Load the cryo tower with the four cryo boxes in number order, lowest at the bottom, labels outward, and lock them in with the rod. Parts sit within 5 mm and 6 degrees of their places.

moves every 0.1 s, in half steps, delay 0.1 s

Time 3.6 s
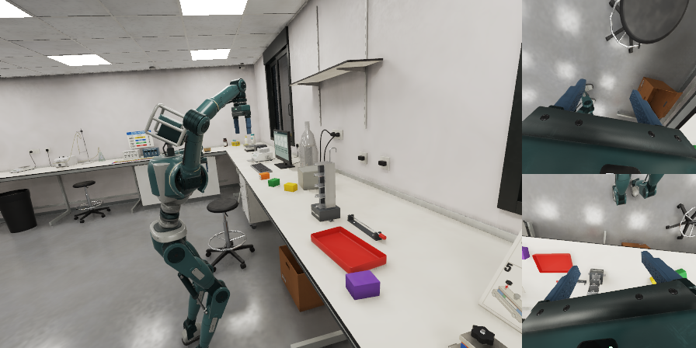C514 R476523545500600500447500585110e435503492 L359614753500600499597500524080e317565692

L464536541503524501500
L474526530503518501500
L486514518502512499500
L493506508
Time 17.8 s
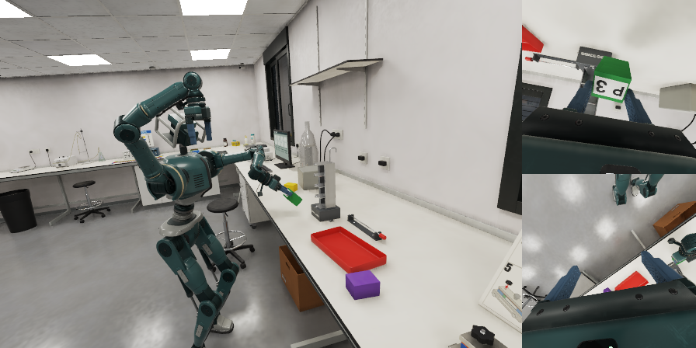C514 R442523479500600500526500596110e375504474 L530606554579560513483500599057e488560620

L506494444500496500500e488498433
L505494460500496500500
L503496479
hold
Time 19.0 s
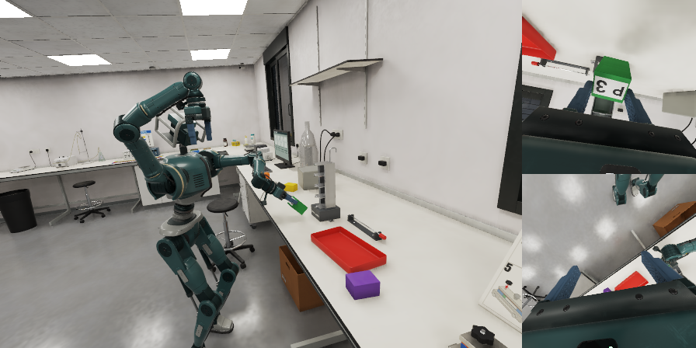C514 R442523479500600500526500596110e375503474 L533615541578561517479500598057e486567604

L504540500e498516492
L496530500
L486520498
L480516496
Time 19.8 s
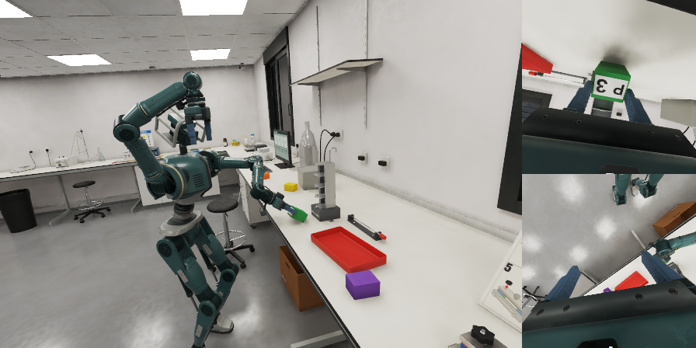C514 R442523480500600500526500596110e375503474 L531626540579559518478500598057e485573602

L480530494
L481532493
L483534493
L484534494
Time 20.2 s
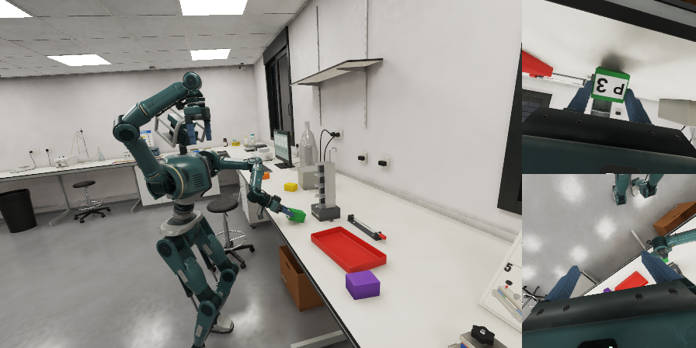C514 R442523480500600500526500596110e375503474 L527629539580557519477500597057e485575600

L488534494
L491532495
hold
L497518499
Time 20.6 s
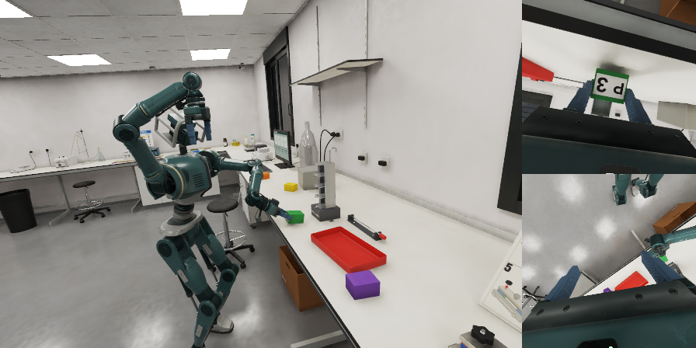C514 R442523480500600500526500596110e375503474 L524633539580557518478500597057e484577599

hold
hold
L500518500
L500522500
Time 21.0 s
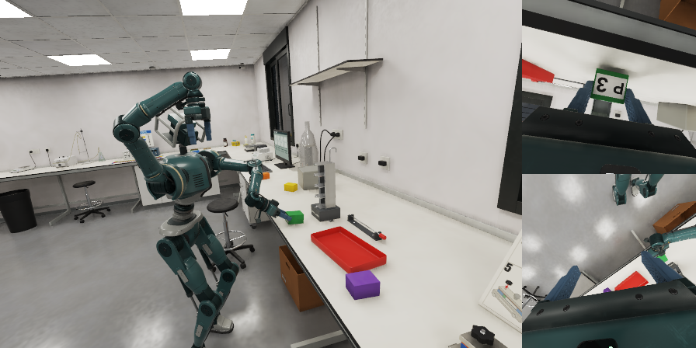C514 R442523480500600500526500596110e375503474 L524633539580557518478500598056e484578599

L500528500
L502528499499502507514
L503524501500502509512
Le502498504
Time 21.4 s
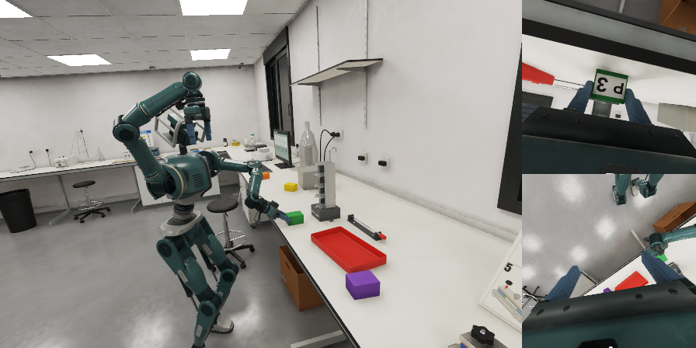C514 R442523480500600500526500596110e375503474 L524635538580557518478500598056e484579599

hold
L497498499498500501500
hold
L500500500
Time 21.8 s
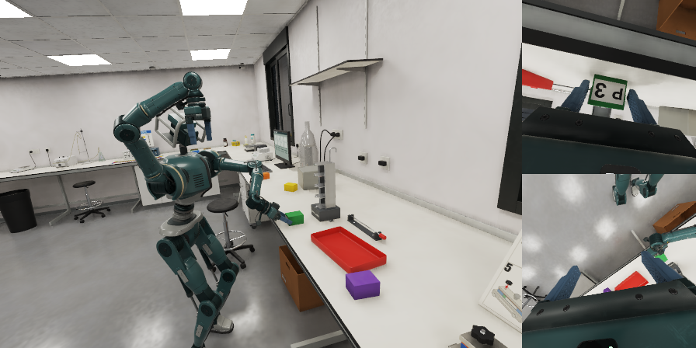C514 R442523479500600500526500596110e375503474 L524638538578560517479500598068e484579599

hold
hold
L505498502500498500500
L512496501500496500476
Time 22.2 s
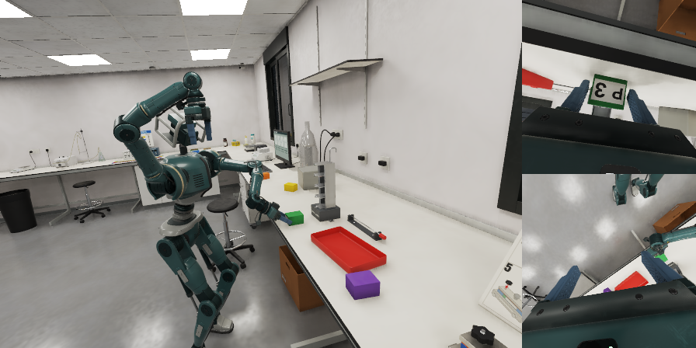C514 R442523479500600500526500596110e375503474 L524638539578560517479500598068e484579600

hold
L504500500
hold
hold
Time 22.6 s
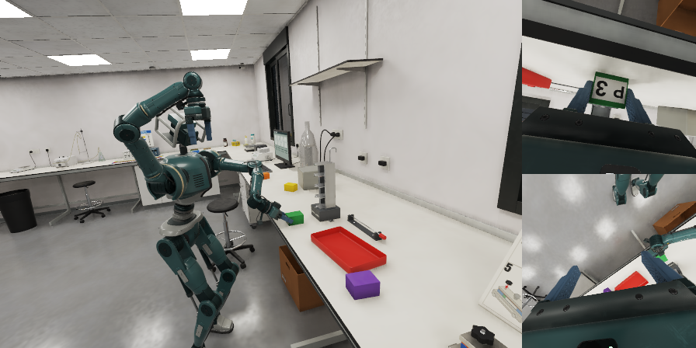C514 R442523479500600500526500596110e375503474 L526637539578560518477500597056e484579599

hold
L500486500
L500468500
L503444501
L504428503
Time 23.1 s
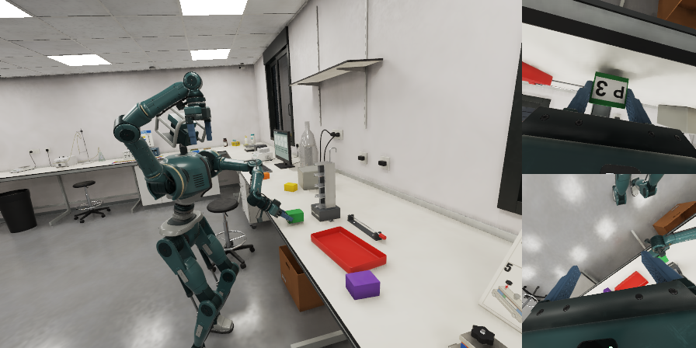C514 R442523479500600500526500596110e375503474 L526633539578560518477500597056e484577600

L511414504e509446514
L518408509500502500500
L524416513
L527428514
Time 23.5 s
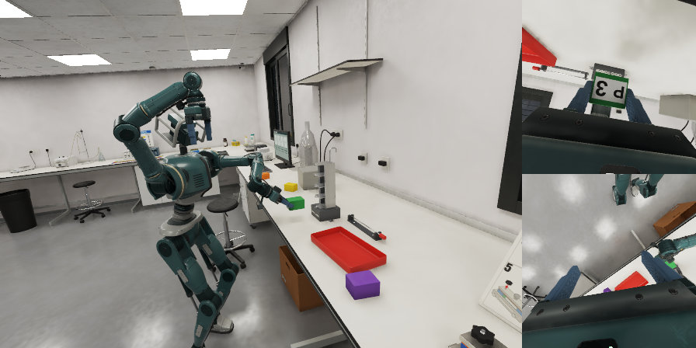C514 R442523479500600500526500596110e375503474 L528615540578561517478500598056e486567603

L523446511
L514462507502502499500
L508480503
hold
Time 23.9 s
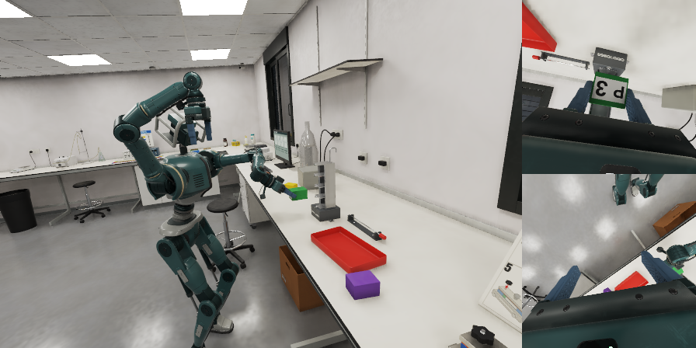C514 R442523479500600500526500596110e375503474 L532604542578560517479500598056e486562607

hold
L500500500
L500502500
L503514501499498498500
L507530501e500512496
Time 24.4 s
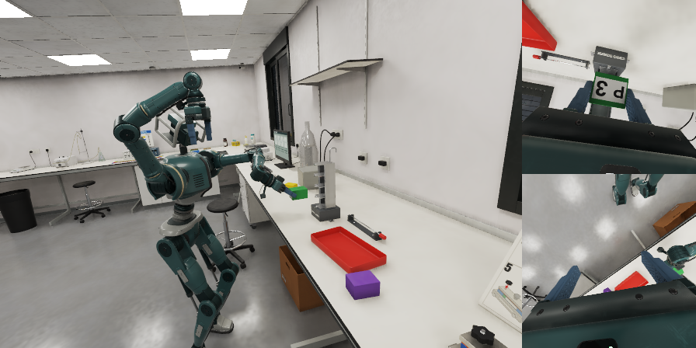C514 R442523479500600500526500596110e375503474 L533604542578560517479500598056e487561607

L511552499500498500500e499522489
L515564499500496500500e498532487
L521562501e499536489
L527550505499498498500e499528494
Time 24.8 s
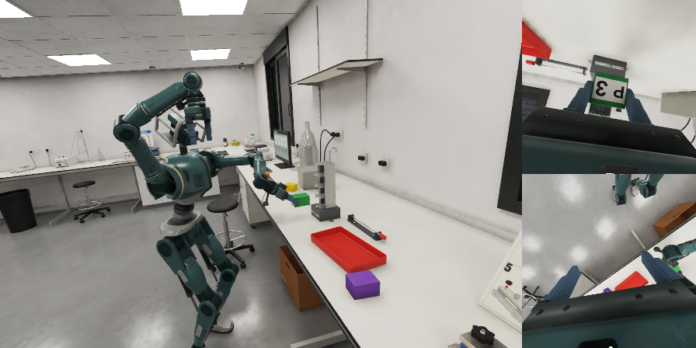C514 R442523479500600500526500596110e375503474 L535616542578560519477500597056e486566605

L532528507
L536508510
L541498511
L547498511
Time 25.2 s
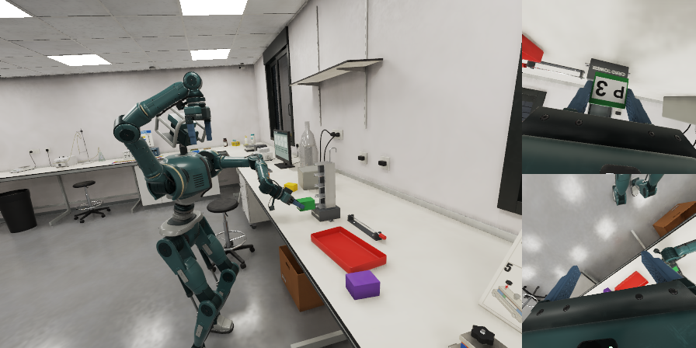C514 R442523479500600500526500596110e375504474 L543621544578560519476500597056e486570605

L554500512
L562500515
L568498516
L568498516e498500486
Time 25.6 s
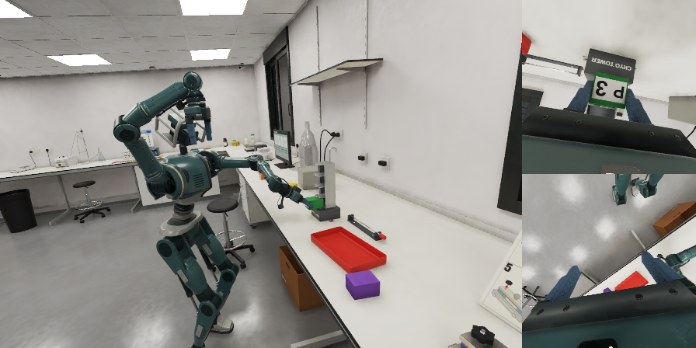C514 R442523479500600500526500596110e375503474 L555621547578560519476500597056e486572605

L557500513e497504484
L546498509e496508487
L534500506e496506487
L524500504
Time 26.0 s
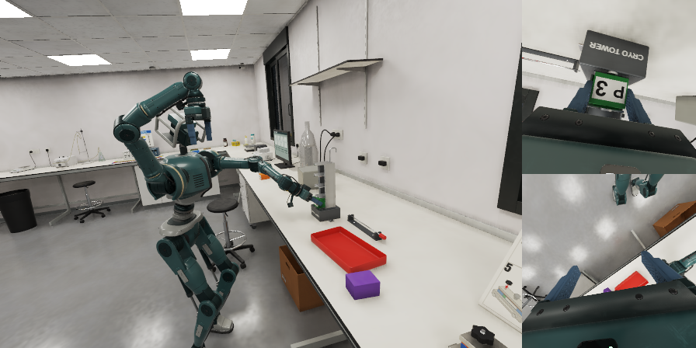C514 R442523479500600500526500596110e375504474 L566621550578560519476500597056e485573602

L511500504
hold
hold
L503498501
L505498502
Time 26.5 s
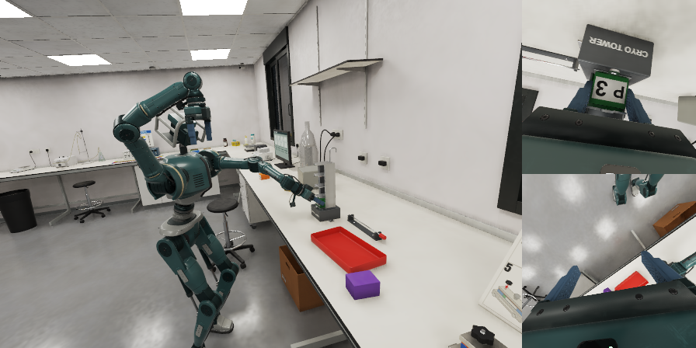C514 R442523479500600500526500596110e375503474 L568621550578560519476500597056e485573601

L510498502
L512498503
L500500500
hold
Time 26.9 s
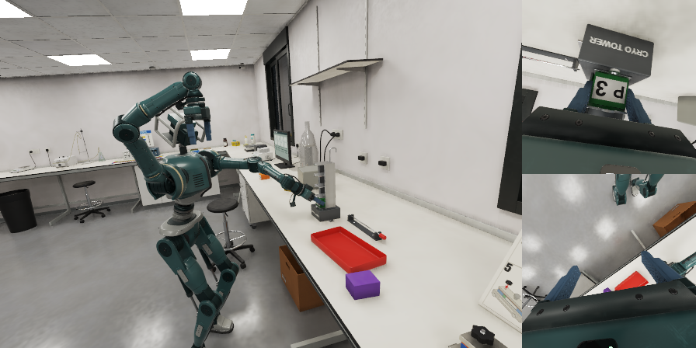C514 R442523480500600500526500596110e375503474 L568621550577560519476500597056e485573600

L500502500500500500500
hold
hold
hold
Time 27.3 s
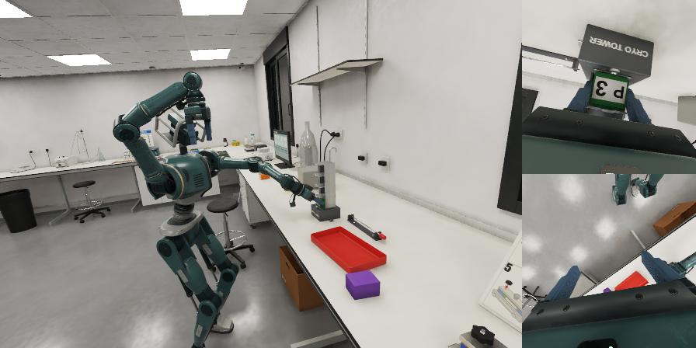C514 R442523479500600500526500596110e375503474 L568621550578560519476500597056e485573601

L501500502500500500514
L501498502500500500510
hold
hold
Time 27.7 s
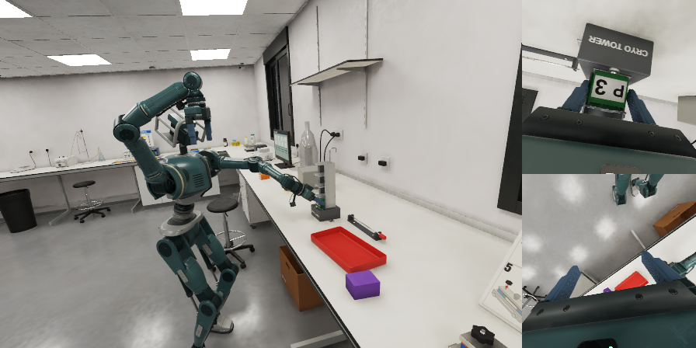C514 R442523480500600500526500596110e375503474 L569621551578560519476500597066e485573601

L495500498500500500514
L480502494
L460502490
L439500487
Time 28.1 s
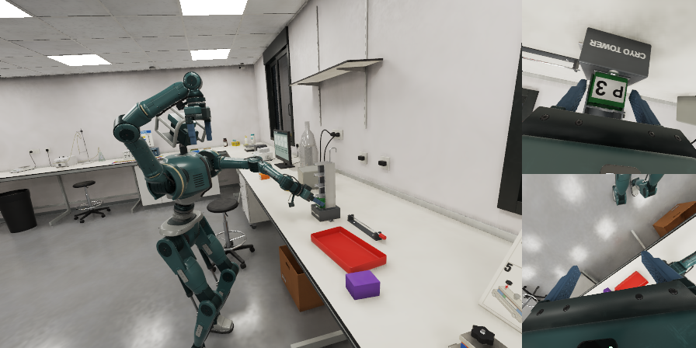C514 R442523479500600500526500596110e375503474 L566621550578560519476500597080e485573602

L422498484500502500500
L406494485501510502500e510478535
L399488488500518504500e510470544
L394480495501524506500e510470553
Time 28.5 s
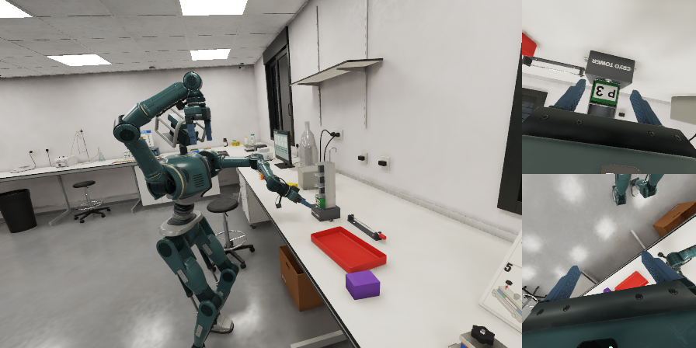C514 R442523479500600500526500596110e375503474 L548620546578560515481500598080e487570607

L388476498501530506500e508472554
L389476500502532508500e505474553
L388476498502532508500e503474543
L388476498502534508500e500478533
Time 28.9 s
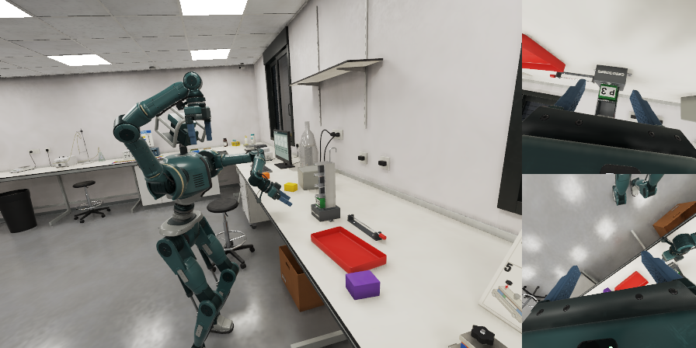C514 R442523479500600500526500596110e375503474 L525615546577564498503500600080e489564618

L388474498502534508500e499478525
L388476498502532508500e499478521
L393476498502530508500e497482508
L403480497503528507500e498480505
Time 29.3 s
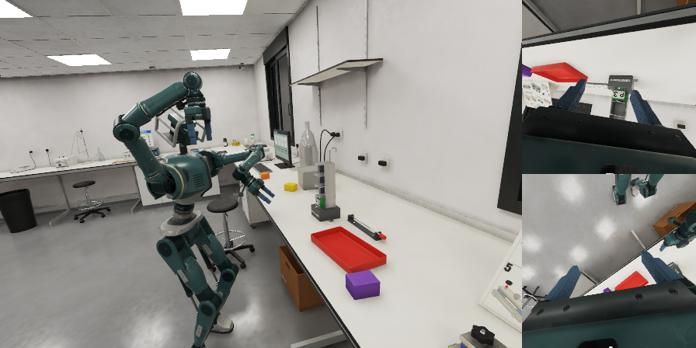C514 R442523479500600500526500596110e375503474 L502610545571567480527500596080e488559625

L421482498503524505500
L441488497502518504500
L462492498502512504500
L482496500
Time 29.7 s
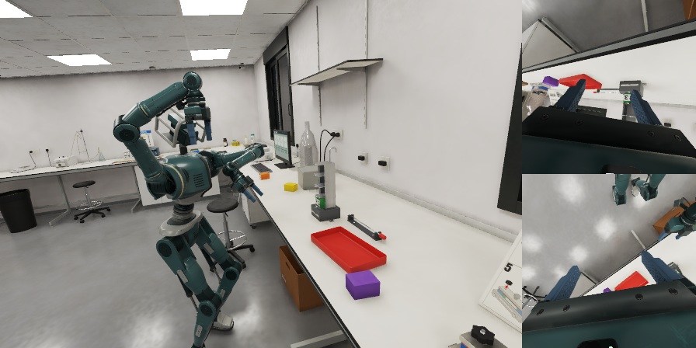C514 R442523479500600500526500596110e375503474 L487606545565570471541500591080e488556625

hold
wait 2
B505498494
B515492482
B527486467
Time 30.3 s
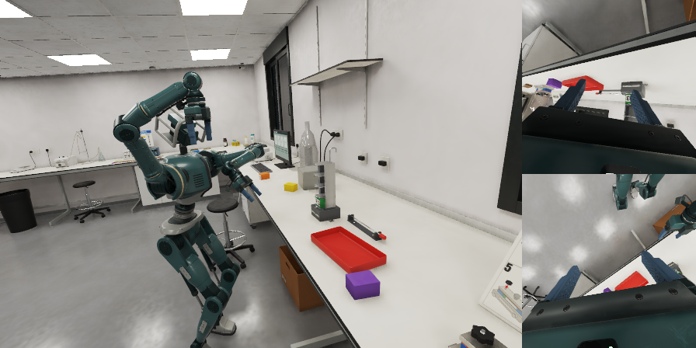C514 R442523479500600500527500596110e375503474 L485606544564571470543500590080e489556624

B538479453
B547475443
B553471437
B555469433
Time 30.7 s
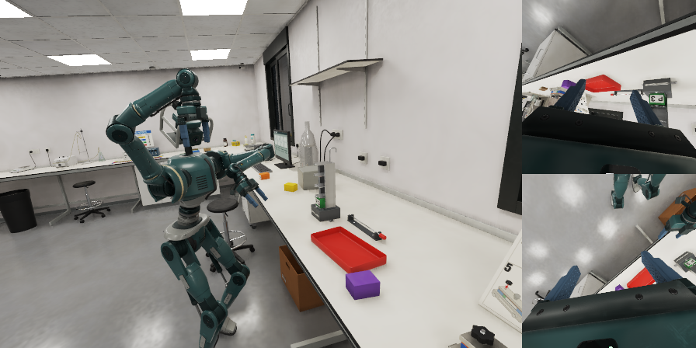C514 R441523461500600500539500592110e375503464 L493606520560571462554500584080e506556599

B554469433
B550472437
B544476445
B535481457
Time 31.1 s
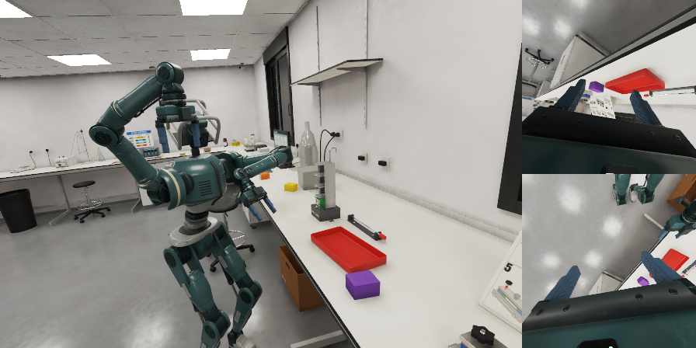C514 R436523432500600500556500583110e371503448 L498606480551571451569499572080e526556555

B525487470
B512494485
B507498491
B514499484
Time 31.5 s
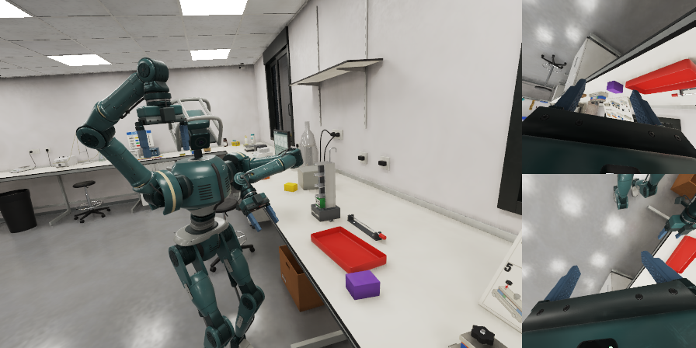C514 R432524418500600501564500577110e369503441 L498606460546571447576499565080e533556533

B529498469
B543496455
B554495445
B560494438
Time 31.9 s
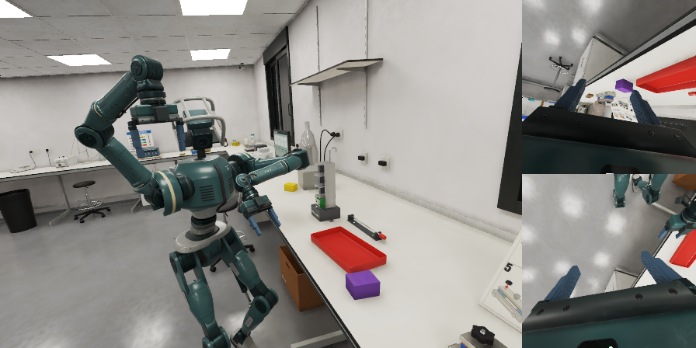C514 R430523411500600500570500572110e369503438 L500606447542570443581500559080e541556516

B564493434
B562493435
B558493439
B550494447
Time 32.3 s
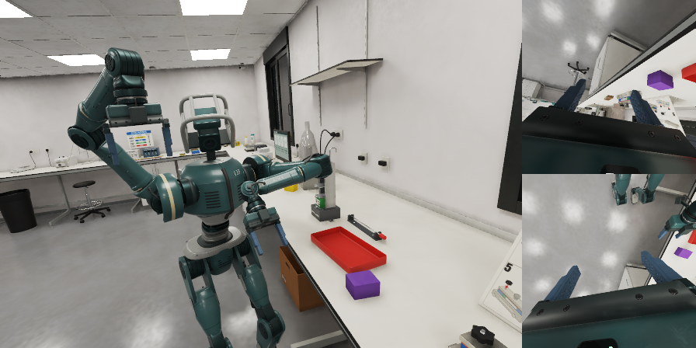C514 R426523391500600500582500558110e371503429 L501606414530571436590500543080e554556474

B540496458
B526498472
B512499486
hold
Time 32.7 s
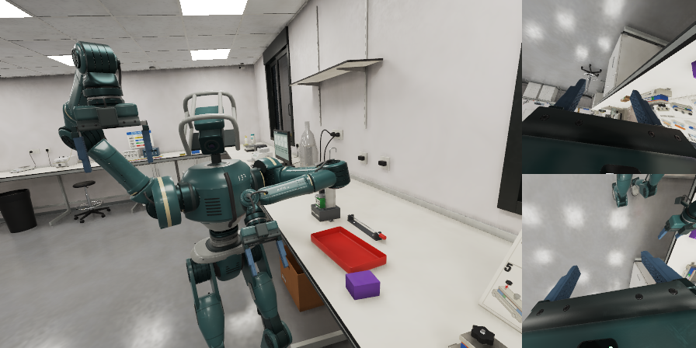C514 R420524377500600501589500547110e370503423 L497606390522571433595500531080e558556444

hold
hold
hold
hold
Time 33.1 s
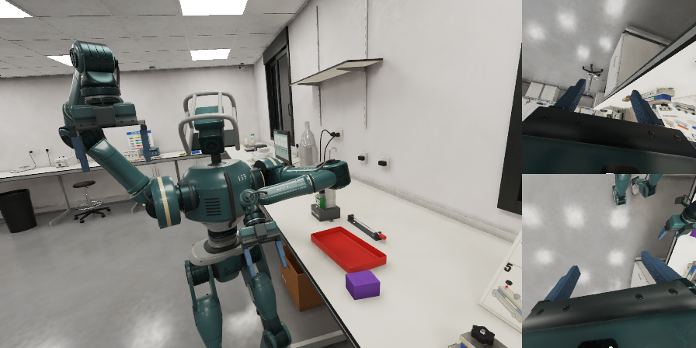C514 R419523378500600500589500546110e370503423 L497606391521571432595500530080e557556443

hold
L507500501500506500500
L517502503498512501500
L529504504498518501500
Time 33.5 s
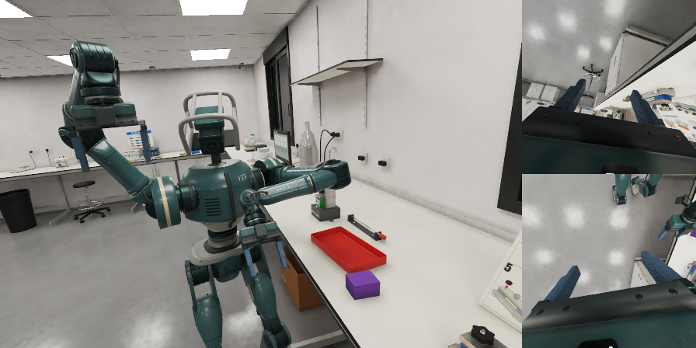C514 R419523378500600500589500546110e370503423 L497606390520571432596500528080e558556443

L536508505498524501500
L545508505498530501500
L550508507498534501500
L553508508497536499500
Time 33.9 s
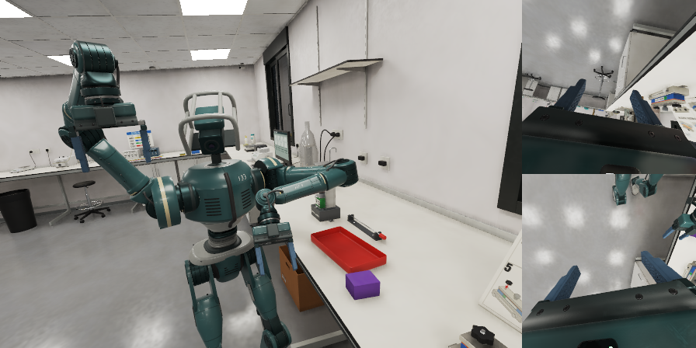C514 R420523378500600500589500546110e370503423 L505607391508570429599500512080e570558456

L553510508496536500500e548508606
L553510508498536501500
L553510510498538501500
L553508508496538502500
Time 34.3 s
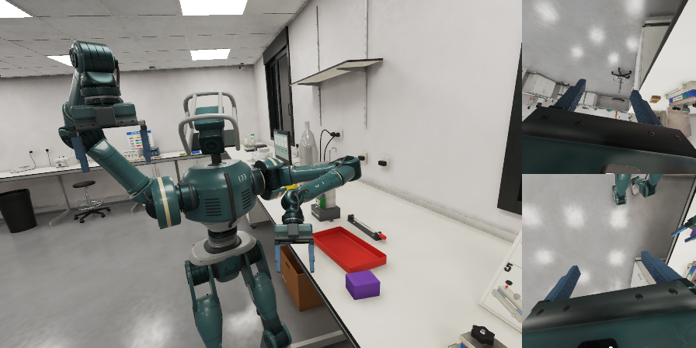C514 R420523378500600500589500546110e370504423 L516609393489568428599500485080e580561478

L553508510496536502500
L553508508498534501500
L551508509498534501500
L548508508496534502500
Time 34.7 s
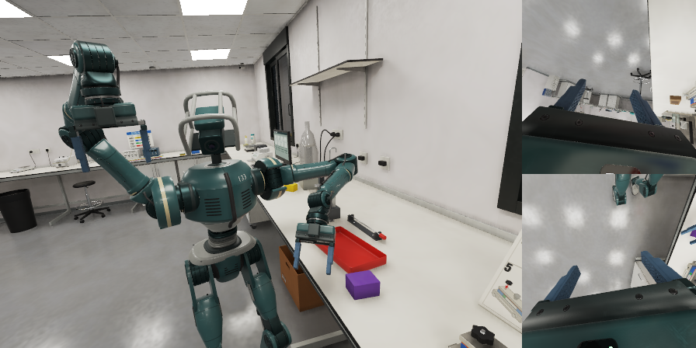C514 R420523378500600500589500546110e370504423 L527611395470567432592501460080e583561495

L551508509496534500500
L552508511498536501500
L550508512498538501500
L553510513496538502500
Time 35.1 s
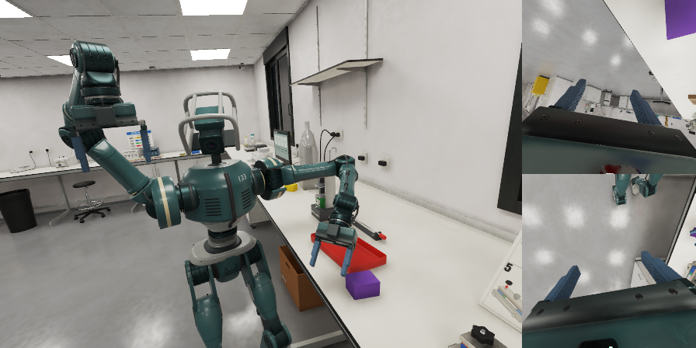C514 R420523378500600500589500546110e370504423 L538613397454566440579500439080e584565501

L553510513496538502500
L553508513497536504500
L554508512499536503500e501506469
L555510514498538501500
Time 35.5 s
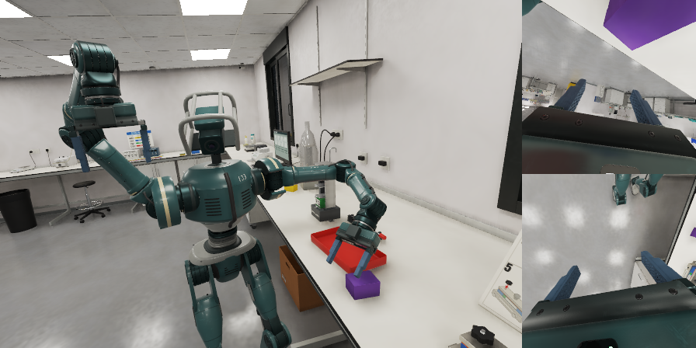C514 R420523378500600500589500546110e370503423 L550615400438563454560500420080e584570500

L555508514496538502500
L556510515499536503500
L558510514499536503500
L553510513498534501500
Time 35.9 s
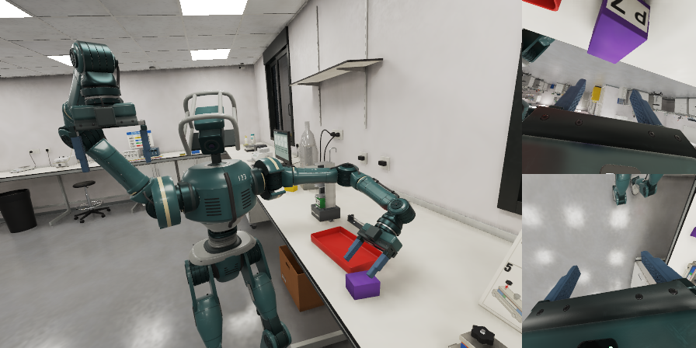C514 R420523378500600500589500546110e370503423 L562617403426562472536500407080e583571491

L545508512500530500500
L535506508500522500500
L525506506500516500500
L515504504
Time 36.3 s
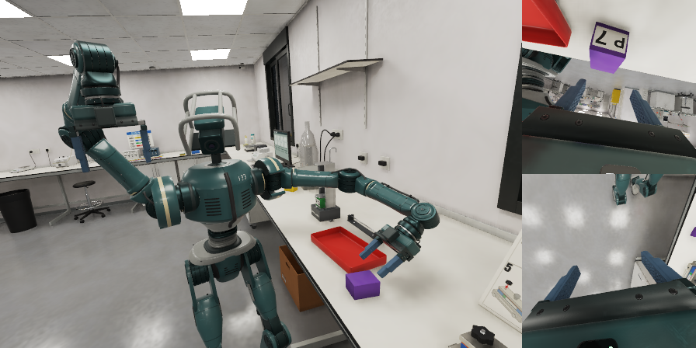C514 R420523378500600500589500546110e370503423 L571618406421560487516500401080e581574479

hold
L501500502500500500500
L500500500
hold
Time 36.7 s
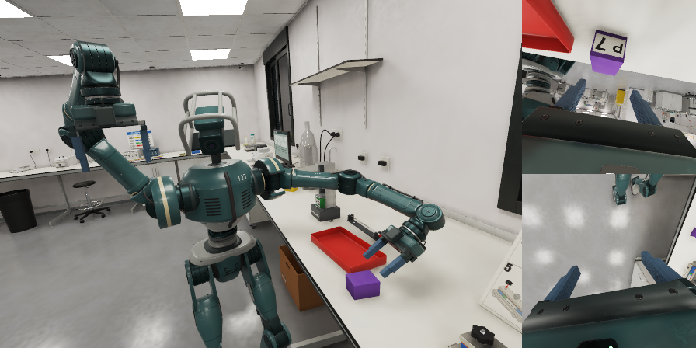C514 R420523378500600500589500546110e370503423 L573619407421560490512500401080e580574476

hold
L499508503e501494502
L497520508
L497534512
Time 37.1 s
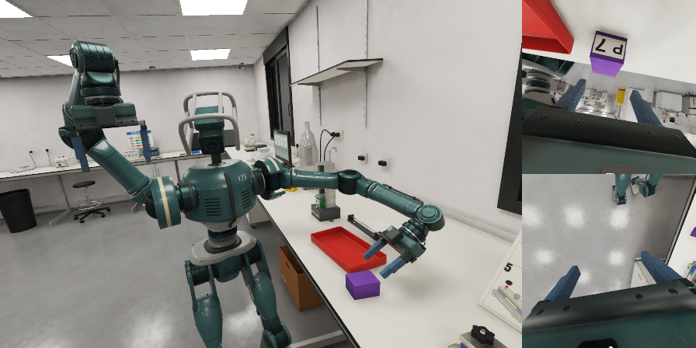C514 R420523378500600500589500546110e370503423 L573620407421560490512500401080e580574476

L497550517502498499490
L498558514
L499560507
L501552502
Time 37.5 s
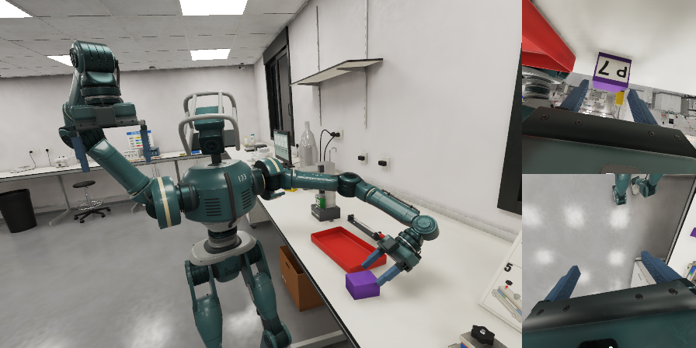C514 R420523378500600500589500546110e370503423 L573630410421560490513500401070e580577478

L500540500
L500524500
hold
hold
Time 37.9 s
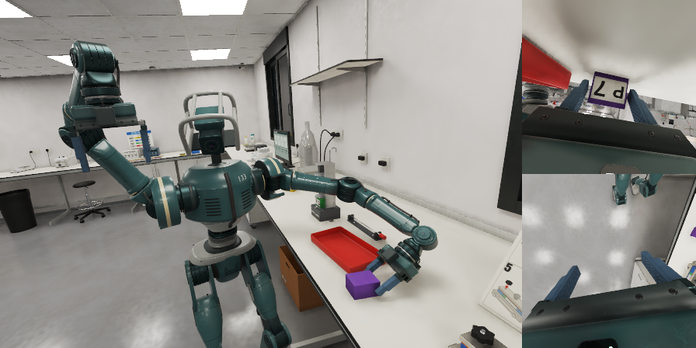C514 R420523378500600500589500546110e370503423 L573638410421560490513500401070e579582477

L500498500500500500474
hold
L500500500
hold
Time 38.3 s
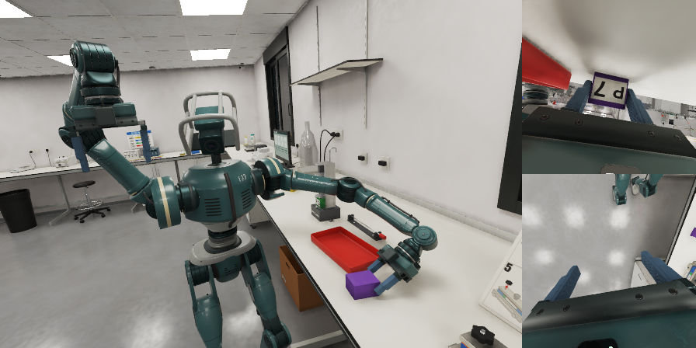C514 R420523378500600500589500546110e370503423 L573637410421560490513500401058e579582477

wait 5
L498502501
hold
hold
L500498500
L501486502
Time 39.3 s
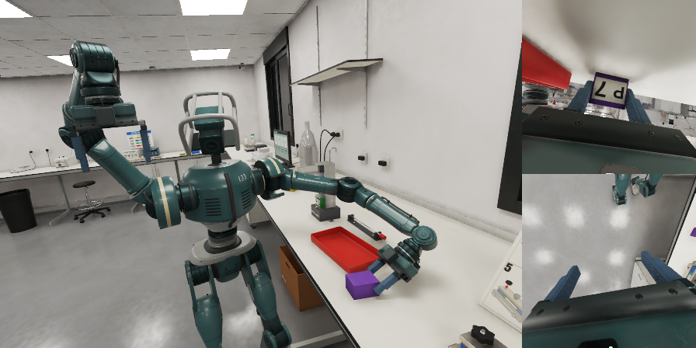C514 R420523378500600500589500546110e370503423 L572637410421560490513500401056e579582477

L500468500e504478509
L499442498500498500500e509468514
L497426495500494500500e510464522
L494424483498484501500
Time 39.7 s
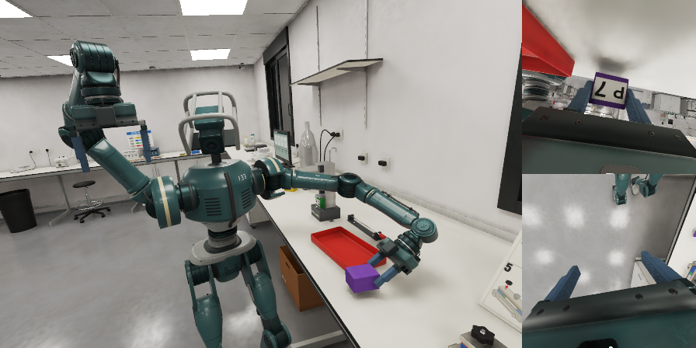C514 R420523378500600500589500546110e370503423 L572629410421561489514501401056e580578478

L491432471498472501500
L490448465501466502500
L490460460501462502500
L490466460498462501500
